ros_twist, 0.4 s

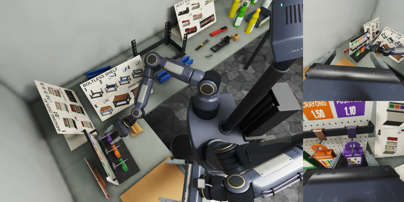R 645 -20 114, 81 44 -39, 48 -88 1, 71. L 357 278 478, 83 -25 -50, -29 -96 0, 110. Base. Camera 392 352 1149, -1 -50 -87, -100 8 -3

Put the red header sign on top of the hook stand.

right_twist: {linear: {x: -0.029, y: -0.015, z: 0.018}, angular: {x: 0.00, y: 0.00, z: 0.00}}
right_gripper: {position: 0.071}
left_twist: {linear: {x: 0.042, y: -0.014, z: 0.003}, angular: {x: 0.00, y: 0.00, z: 0.00}}
left_gripper: {position: 0.070}
cmd_vel: {linear: {x: 0.000, y: 0.000}, angular: {z: 0.000}}
